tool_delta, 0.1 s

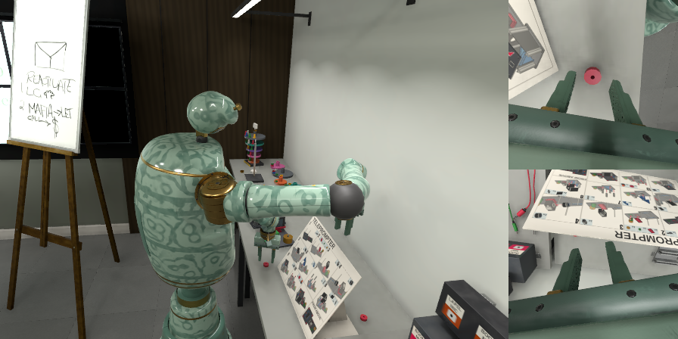R 329 560 964, 0 100 0, -52 0 85, 34. L 91 878 1218, 0 100 0, -98 0 21, 48. Base. Camera 919, 1 35 94, 100 -4 0

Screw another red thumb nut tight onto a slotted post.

R500500500 L499500513 B500500500
